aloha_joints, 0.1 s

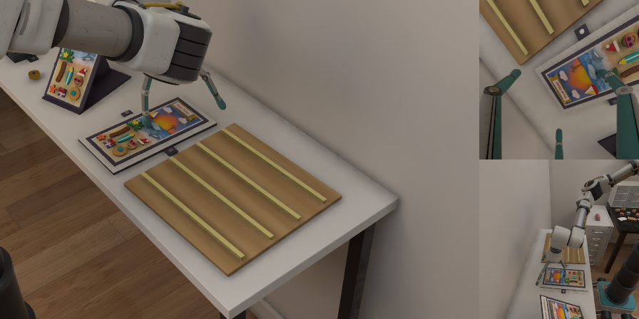R joints 59 -1 -99 75 48 -73 -37, 554 168 46, 22 1 -97, -54 84 -11, 175, tips 0 -96 200, 83 48 199, -83 48 200. Torso joints 532. Base. Camera -70 -912 925, 45 62 -65, 81 -59 0
[1.028, -0.018, -1.723, 1.308, 0.831, -1.282, -0.654, 1.00, 0.000, -0.096, 0.200, 0.083, 0.048, 0.199, -0.083, 0.048, 0.200, 0.532, 0.000, 0.000, 0.000]

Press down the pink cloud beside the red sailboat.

[1.029, -0.022, -1.721, 1.290, 0.836, -1.274, -0.667, 1.00, 0.000, -0.096, 0.200, 0.083, 0.048, 0.199, -0.084, 0.048, 0.199, 0.532, 0.000, 0.000, 0.000]
